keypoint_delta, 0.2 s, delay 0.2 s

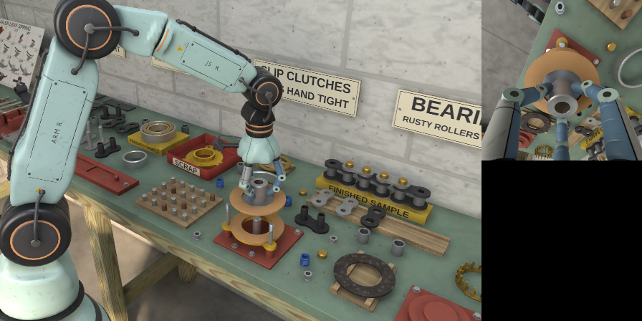R 42 555 844, 0 100 1, 58 -1 82, 34, tips 0 -24 146, 21 12 146, -23 14 146. Base. Camera 707, 0 49 87, 100 0 0

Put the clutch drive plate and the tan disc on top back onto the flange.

R499505500510500511493500486t500532481i463477471m538477471
